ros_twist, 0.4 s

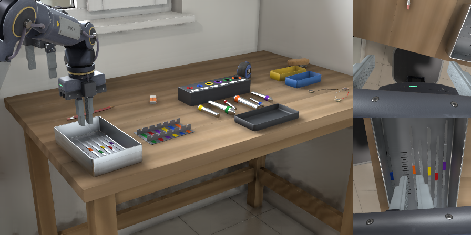R 439 -121 91, 0 0 -100, 99 -11 0, 11. L 437 88 185, 0 0 -100, 0 -100 0, 110. Camera -141 -1093 549, 63 68 -38, 73 -68 -1

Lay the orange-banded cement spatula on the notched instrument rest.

right_twist: {linear: {x: -0.011, y: 0.002, z: -0.098}, angular: {x: 0.00, y: 0.00, z: 0.00}}
right_gripper: {position: 0.011}
left_twist: {linear: {x: 0.000, y: 0.000, z: 0.000}, angular: {x: 0.00, y: 0.00, z: 0.00}}
left_gripper: {position: 0.110}
